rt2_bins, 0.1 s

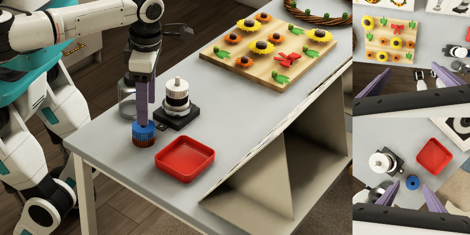R 479 -191 90, 0 0 -100, 27 -96 0, 72. L 522 196 259, 0 0 -100, 0 -100 0, 128. Camera 943 -1141 889, -30 73 -61, 92 40 3

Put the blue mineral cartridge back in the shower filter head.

0 128 127 121 128 128 128 111 128 128 128 128 128 128 0
